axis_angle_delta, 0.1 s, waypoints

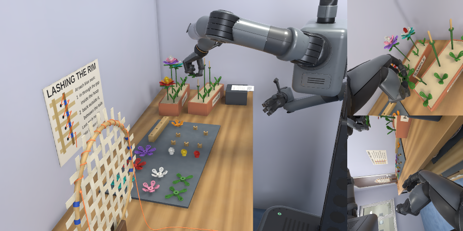R 217 -57 941, -34 83 44, 64 55 -53, 50, tips 17 13 124, 27 79 125, 6 80 125, -16 80 121. L 581 29 1046, -4 0 -100, -97 24 3, 4, tips 17 -31 107, 25 -58 108, 6 -45 63, -14 -43 57. Base. Camera -26 1328 1491, 45 -79 -41, -88 -47 -5

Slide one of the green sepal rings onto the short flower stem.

right position: 0.0 -0.1 0.0; rotation: -0.87 -0.13 -0.48 0.5; gripper: 5.0; thumb: 0.0 -0.1 0.0; index: 0.0 0.0 0.0; middle: 0.0 0.0 0.0; ring: 0.0 0.0 0.0
left position: -0.4 -0.6 -0.5; rotation: 0.05 -0.31 -0.95 6.4; gripper: 0.0; thumb: 0.2 -0.5 -0.2; index: 0.0 0.5 -0.2; middle: 0.0 0.1 0.1; ring: 0.0 0.0 0.0
base: 0.0 0.0 0.1
